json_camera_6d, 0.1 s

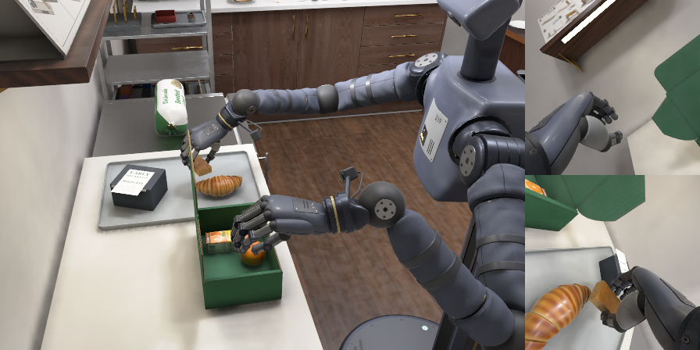R -183 -35 1406, -32 67 67, -78 22 -59, 39, tips 15 18 124, 21 72 125, 4 73 125, -13 68 121, -28 69 109. L -22 111 811, -65 65 39, 76 52 38, 22, tips 15 -28 125, 21 -65 125, 4 -65 125, -12 -66 122, -28 -68 109. Base. Camera 833, 1 -84 -54
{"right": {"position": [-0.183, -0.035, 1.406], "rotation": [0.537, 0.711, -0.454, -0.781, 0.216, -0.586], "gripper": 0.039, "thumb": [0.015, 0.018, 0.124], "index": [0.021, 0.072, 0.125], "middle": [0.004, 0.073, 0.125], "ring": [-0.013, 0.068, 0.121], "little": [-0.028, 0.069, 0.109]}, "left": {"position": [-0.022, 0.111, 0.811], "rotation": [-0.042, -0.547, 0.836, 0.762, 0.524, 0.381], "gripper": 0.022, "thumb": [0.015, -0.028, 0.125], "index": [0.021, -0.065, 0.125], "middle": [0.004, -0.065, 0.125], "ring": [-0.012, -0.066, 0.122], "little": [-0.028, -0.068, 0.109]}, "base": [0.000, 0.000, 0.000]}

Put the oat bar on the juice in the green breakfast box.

{"right": {"position": [-0.159, -0.015, 1.363], "rotation": [0.687, 0.639, -0.346, -0.638, 0.302, -0.709], "gripper": 0.024, "thumb": [0.015, 0.029, 0.123], "index": [0.021, 0.066, 0.124], "middle": [0.004, 0.069, 0.124], "ring": [-0.013, 0.068, 0.122], "little": [-0.028, 0.069, 0.109]}, "left": {"position": [-0.022, 0.111, 0.811], "rotation": [-0.043, -0.546, 0.836, 0.762, 0.524, 0.381], "gripper": 0.022, "thumb": [0.015, -0.029, 0.124], "index": [0.021, -0.065, 0.125], "middle": [0.004, -0.066, 0.125], "ring": [-0.012, -0.066, 0.122], "little": [-0.028, -0.068, 0.109]}, "base": [0.000, 0.000, 0.000]}
